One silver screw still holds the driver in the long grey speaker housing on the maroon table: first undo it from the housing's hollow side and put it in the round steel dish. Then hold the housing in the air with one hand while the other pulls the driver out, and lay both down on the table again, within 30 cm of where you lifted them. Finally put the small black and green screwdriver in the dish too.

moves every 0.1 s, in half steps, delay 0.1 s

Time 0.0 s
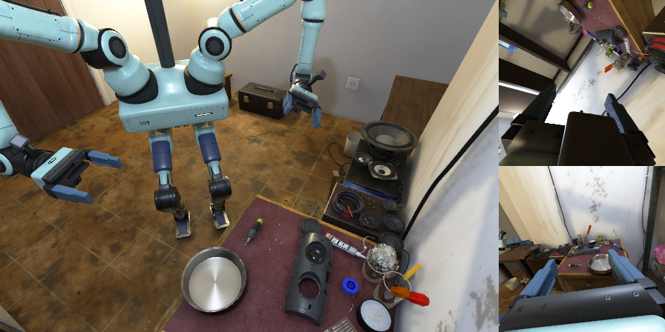C542 R423599342597507477476504403094e361526384 L541604411487507401590542491094e543525469

hold
R500504500 L500504500
R500516500e496516501 L500514500e499514494
R500532500e496532501 L500530500e500530488
R500550500e494550501 L500548500e500548484
R500562500e494562497 L500562500e503562482
R500568500e495566495 L500570500e504570482
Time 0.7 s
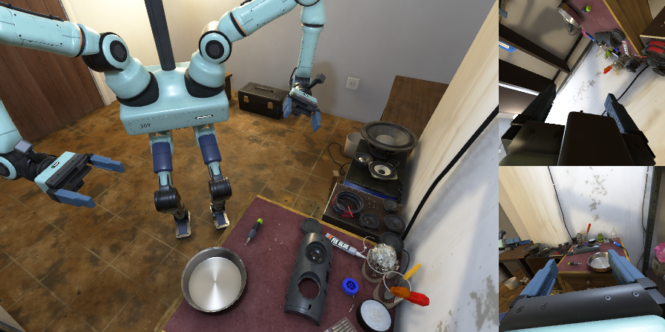C542 R423604342597507477476504403094e360533384 L541609412487507401590542491094e544531467

R500566498e499564496 L500568498e502566484
R500562498e499562496 L500564498e500564486
R500558498e500558498 L500558498e498558486
R500560500e501558496 L500558498e498558484
R500556500e501554496 L500556500e498556484
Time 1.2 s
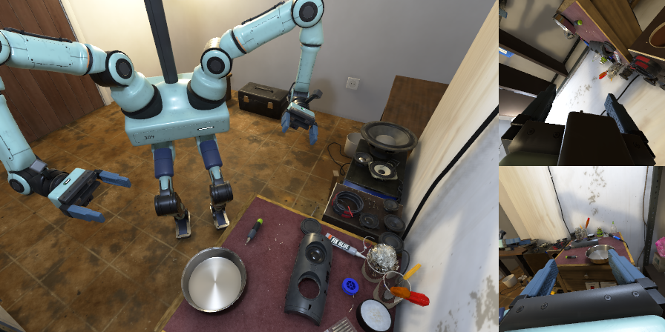C542 R423617342597507477476504403094e360545383 L541622411487507401590542491094e544544464

R500556500e501554496 L500556500e500556484
R500552500e501552496 L500554500e500556486
R500554500e501552496 L500554500e500556486
R500550500e501548496 L500550500e500552486
R500542500e500542498 L500542502e498544486
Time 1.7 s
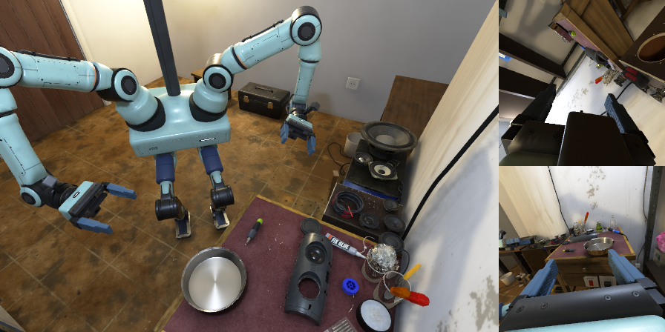C542 R423629342597507477476504403094e360556382 L541633411487507401590542491094e544556461

R500528502 L500530502e500532488
hold
hold
hold
hold
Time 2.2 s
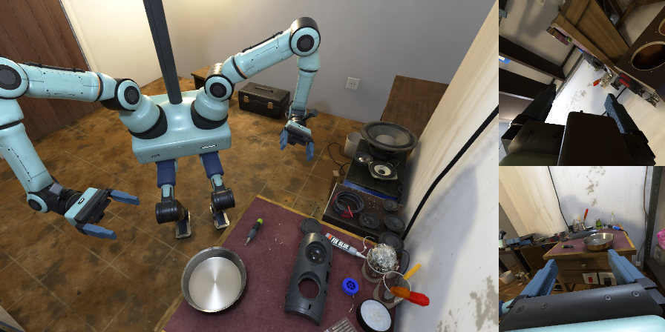C542 R423633342597507477476504403094e360559382 L541638412487507401590542491094e544560460

L474496456518512486460
R500502500 L448490412538524473460
L423482374554534459461
L418482367561536456500
L417482369563538454500
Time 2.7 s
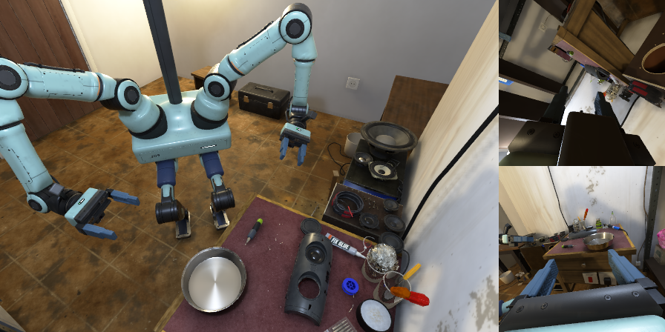C542 R423633342597507477476504403094e360559382 L533637398478528407594531487050e535549454

L423482374561538456500
L433482386554534459500
L445484403547528464500
L453486415541524467500
L460486424536520471500
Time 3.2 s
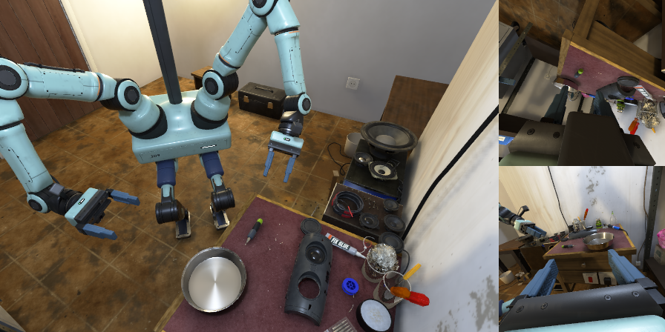C542 R423633342597507477476504403094e360559382 L518633373470570435595512470051e514532451

L466486429532518474500
L469488433530516476500
L468488437527516478500
L465496431532518476500e493520436
L460506422534520472500
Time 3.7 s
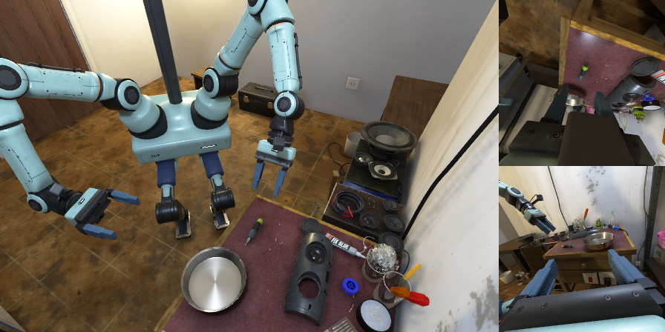C542 R423633342597507477476504403094e360559382 L510630359476586455591504459051e513534444

L460532424532518474500
L467560435523512481500
L478566456
L489548476
hold
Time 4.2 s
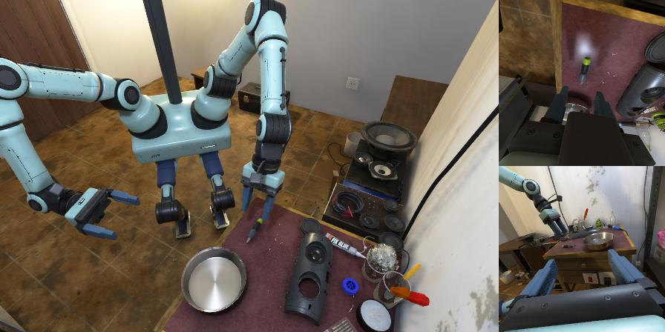C542 R423633342597507477476504403094e360559382 L504639348483594470588501452051e511541428

L498506498
hold
hold
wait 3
L497522494
L492544487
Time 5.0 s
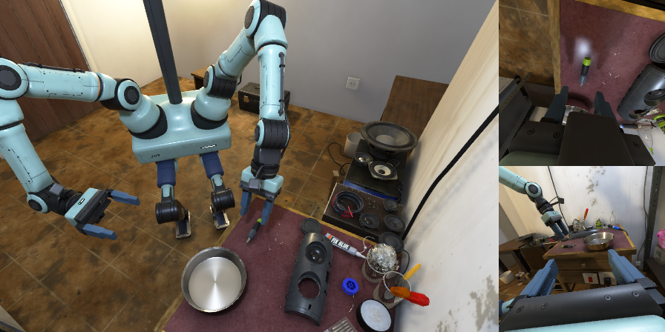C542 R423633342597507477476504403094e360559382 L504640347483594470588500452051e511542426

L489562480
L489562478
L490554482
L492546485
L494540487
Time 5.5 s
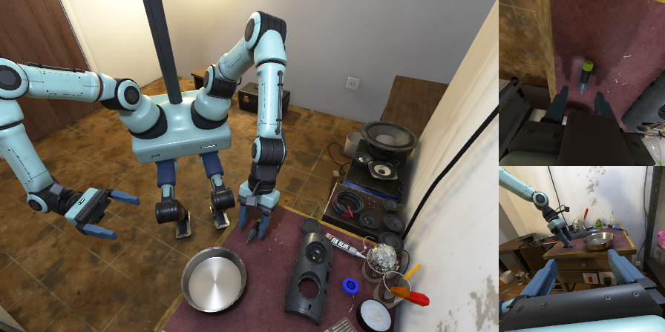C542 R423633342597507477476504403094e360559382 L502652343483594470588500452051e511549418

L493536489
L495526493
hold
hold
hold
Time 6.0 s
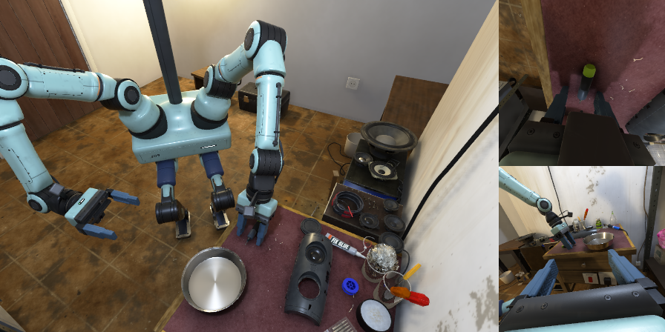C542 R423633342597507477476504403094e360559382 L501657342483594470588500452050e511552415

L500500500500500500460
L500500500500500500460
L500500500500500500460
L500500500500500500479
hold
hold
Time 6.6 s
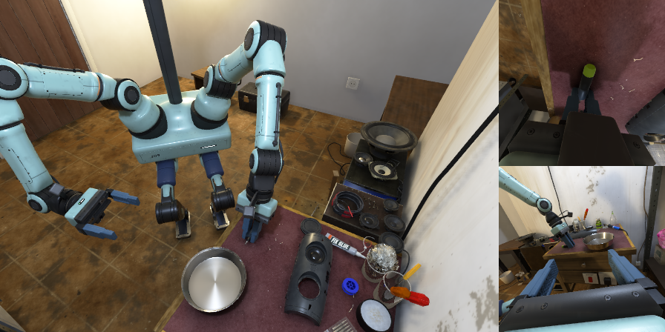C542 R423633342597507477476504403094e360559382 L501657342483594470588500452016e511552415

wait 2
R520488501503500508460 L500464500
R540476500508502515460 L500432500501496504500
R559466500511502522460 L498418500502482516500
R564464503513502524479 L496430499504468529500
R564464501513502524500 L494450499504454541500
R566462503513502524500 L494460497505446547500
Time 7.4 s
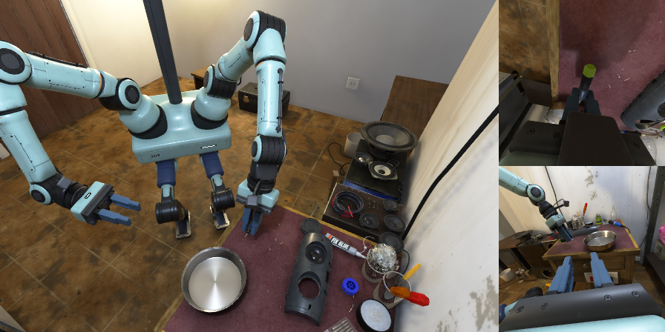C542 R430629342596517476475507403034e364551386 L501646342480593469591506459015e511547420

R564462503511504526500 L494468497505440551500
R564462503511504526500 L494472497507438553500
R562462503511504526500 L494476497506436555500
R563462501513504524500 L497478495506436557500e535506527
R563462501513504524500 L497480495506434559500
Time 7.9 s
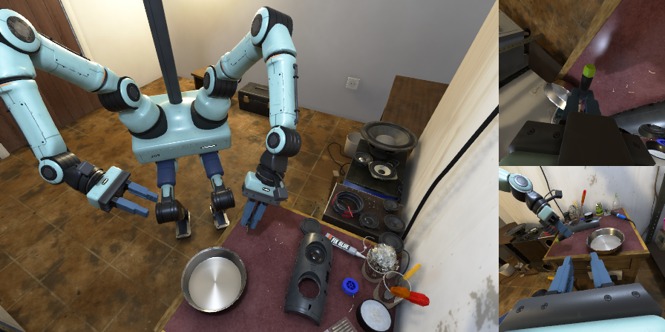C542 R445621343590537477471510405034e371538396 L499639341461583460590543501015e517546426

R564462501513502524500 L499480494506434559500
R563462501511502524500 L499480494508432560500
R563460501511502524500 L499480494508432560500
R563460501511504524500 L501482494508432562500
R564460501513504524500 L503482494508432562500
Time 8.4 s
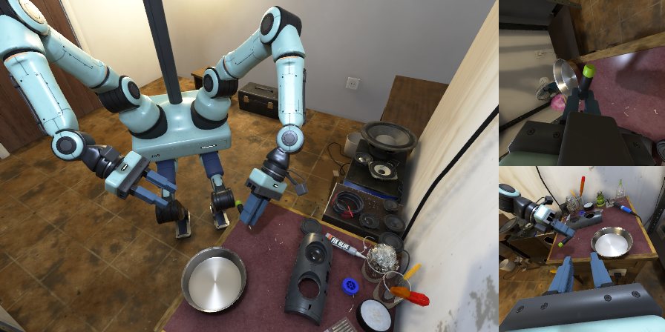C542 R456614343583552480469513406034e374534401 L499636340453568444560571536015e522547430

R564460503513504524500 L505482495508430562500
R563460501513504524500 L505484495508430560500
R561462500511504524500 L505484495508430560500
R561466500511504522500 L507484495508430560500
R559476500509504521500 L509484495508430562500
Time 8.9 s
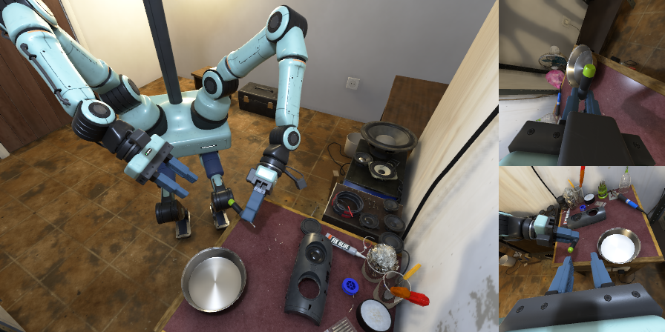C542 R470606344572568484464516408034e382533401 L500632339460551424498582557015e527548436

R557488498509504519500 L511486495506430561500
R555504496508504515500 L513488496508430562500
R555520494 L512490498506432557500
R553538493503502505500 L512492500506450541500
R549546493502500502500
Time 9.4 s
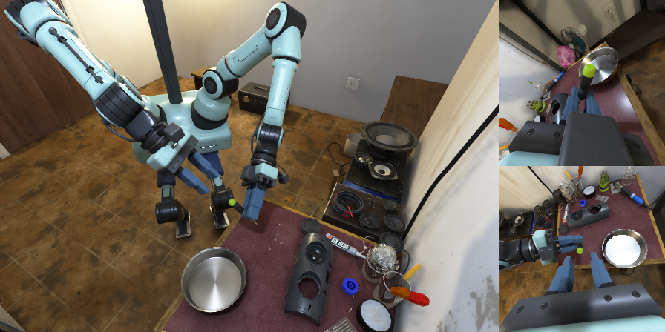C542 R481605343564576486461516409034e391534398 L501629338478543412445569547015e525546436

R535538495
hold
hold
R500502500
hold
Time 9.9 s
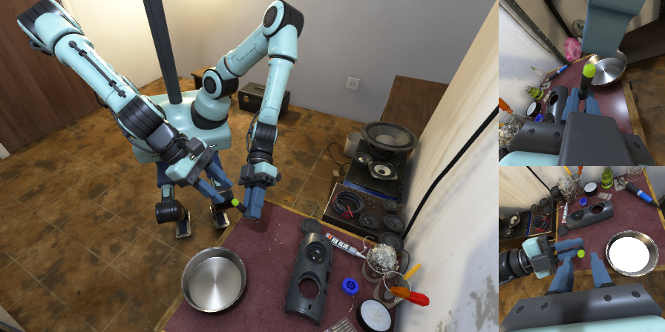C542 R487611342563577487461517410034e397537394 L502629339485542411433562541015e523545436

hold
R517522496
R533542493
R546556490
R546554490
R540546491
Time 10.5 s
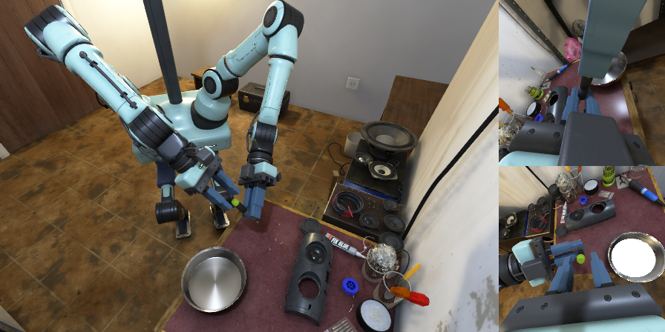C542 R492617341563577487461517410034e401540392 L502629339485542411433562541015e523545436

R533540493
R523528495
hold
hold
hold
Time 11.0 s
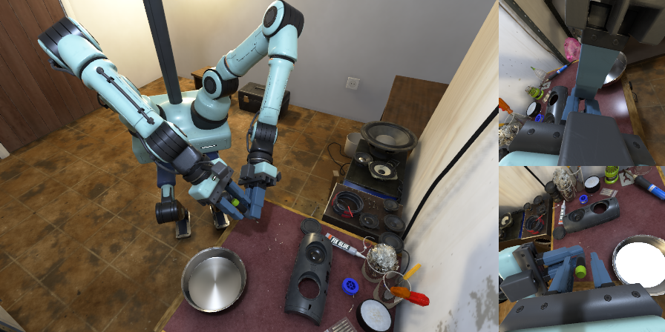C542 R497623340563577487461517410034e407545388 L502629339485542411433562541015e523545436

R500502500500500500466
hold
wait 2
L500500500
hold
hold
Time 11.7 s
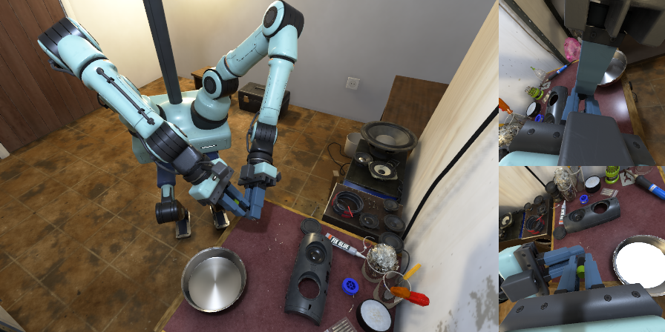C542 R497623340563577487461517410015e407545388 L502629338484542411433562541015e524545435

L500500500500500500521
hold
hold
hold
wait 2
L505488525
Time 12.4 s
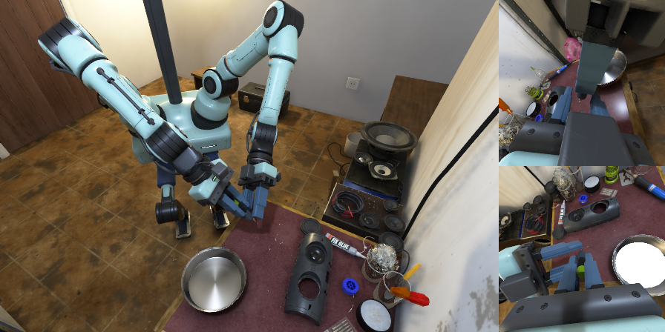C542 R497624340563577487461516410015e407545388 L502629338484542411433562541036e524545435

R498494502 L510478546500500500540
R481476503 L517472553497508492540
R462454509 L521476539497518479540
R448434511499496504500 L526484514495532465518
R443422516499492508500 L529492494493544451500
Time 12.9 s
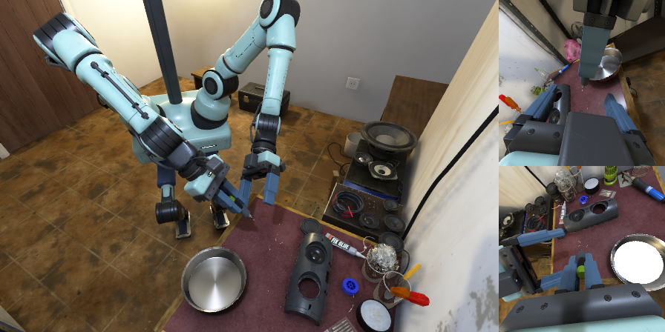C542 R493618341563577487461516409015e403541391 L505625346481542411442568545094e521540442

R443410520500486514500 L535500479492552442500
R442404524501480520500 L539504469491556436500
R440398524501476524500 L541506467491556434500
R442394526500474528500 L541506465491556434500
R440394526500474528500 L541506465491556434500
